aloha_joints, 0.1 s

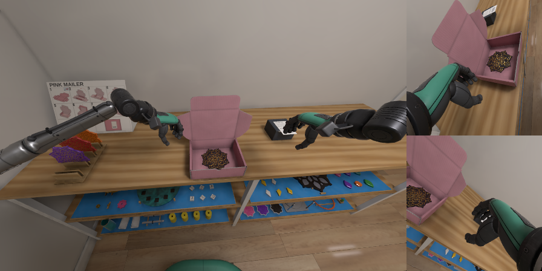R joints 44 96 -43 128 64 -42 38, 468 -312 225, 20 4 -98, 96 18 20, 52, tips 15 13 124, 21 80 125, 4 81 125, -13 81 122, -27 83 109. L joints 67 53 -62 110 70 -63 9, 507 119 182, 1 0 -100, -73 69 -1, 36, tips 15 -21 124, 21 -73 125, 4 -73 125, -13 -74 122, -28 -75 109. Torso joints 285. Base. Head 0 37. Camera 123 0 547, 74 0 -67, 0 -100 0
[1.165, 0.920, -1.077, 1.913, 1.227, -1.107, 0.157, 0.38, 0.015, -0.021, 0.124, 0.021, -0.073, 0.125, 0.004, -0.073, 0.125, -0.013, -0.074, 0.122, -0.028, -0.075, 0.109, 0.777, 1.669, -0.759, 2.240, 1.113, -0.726, 0.656, 0.54, 0.015, 0.013, 0.124, 0.021, 0.080, 0.125, 0.004, 0.081, 0.125, -0.013, 0.081, 0.122, -0.027, 0.083, 0.109, 0.285, 0.000, 0.000, 0.000, 0.001, 0.649]

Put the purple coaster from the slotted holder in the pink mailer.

[1.135, 1.055, -1.032, 1.979, 1.215, -1.106, 0.257, 0.38, 0.015, -0.021, 0.125, 0.021, -0.073, 0.125, 0.004, -0.072, 0.125, -0.013, -0.073, 0.122, -0.027, -0.075, 0.109, 0.776, 1.668, -0.759, 2.240, 1.111, -0.728, 0.657, 0.54, 0.015, 0.013, 0.124, 0.021, 0.080, 0.125, 0.003, 0.080, 0.126, -0.013, 0.081, 0.122, -0.027, 0.082, 0.109, 0.285, 0.000, 0.000, 0.000, 0.002, 0.649]
